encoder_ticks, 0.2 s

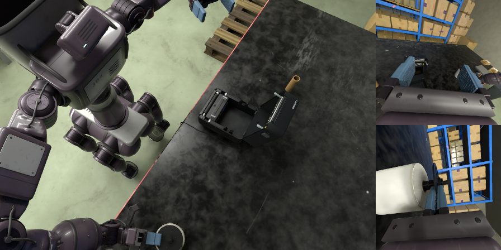R joints 85 82 -119 105 -76 -56 -104, 652 -364 137, 90 44 0, 0 0 100, 2. L joints 15 83 45 143 74 -51 -131, 462 291 543, 89 -46 -7, -45 -89 12, 94. Torso joints 200. Camera 721 -281 1140, -20 32 -93, 84 54 0
3014,2976,692,3246,1184,1416,870,2,2220,2992,2561,3676,2888,1468,554,94,200

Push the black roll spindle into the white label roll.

3013,2975,692,3245,1184,1416,870,22,2220,2993,2561,3676,2888,1468,555,94,199
